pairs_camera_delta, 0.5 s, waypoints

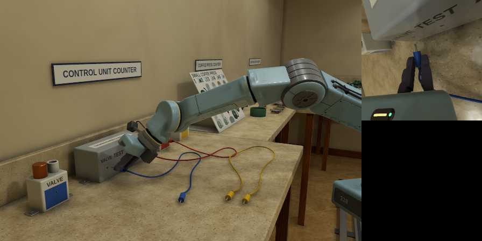R -156 127 824, -70 71 8, 41 31 86, 12. Camera 336, 0 -98 -21

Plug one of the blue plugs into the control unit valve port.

position x=-18 y=+2 z=+8 rotation rx=-2.3 ry=-0.5 rz=-0.2 grip=-12
